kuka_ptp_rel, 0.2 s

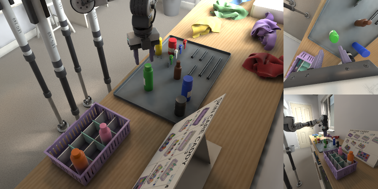R joints -46 96 77 122 78 97 144, 627 -106 972, 0 0 -100, 66 75 0, 48. Torso joints 615. Base. Camera 1036 -719 1554, -40 56 -73, 84 54 -5

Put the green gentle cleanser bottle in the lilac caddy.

PTP_REL {A1 -3.09, A2 -1.38, A3 1.21, A4 1.64, A5 1.58, A6 -0.60, A7 1.43}
